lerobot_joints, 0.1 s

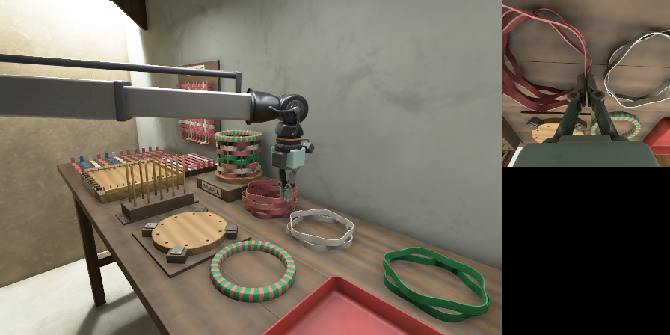R joints 31 87 244 244 0 -87 -35, 865 -481 61, 0 0 -100, 8 -100 0, 1. Torso joints 649. Base. Camera 364 -893 327, 65 71 -28, 74 -67 0
{"j1.pos": 30.6, "j2.pos": 87.0, "j3.pos": 243.9, "j4.pos": 243.9, "j5.pos": 0.1, "j6.pos": -87.0, "j7.pos": -35.3, "grip.pos": 1, "t1.pos": 649.3, "forward.pos": 0.0, "left.pos": 0.0, "turn_left.pos": 0.0}

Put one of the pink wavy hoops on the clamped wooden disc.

{"j1.pos": 31.2, "j2.pos": 87.7, "j3.pos": 233.7, "j4.pos": 233.7, "j5.pos": 0.1, "j6.pos": -87.7, "j7.pos": -40.2, "grip.pos": 0, "t1.pos": 649.3, "forward.pos": -0.1, "left.pos": 0.0, "turn_left.pos": 0.0}
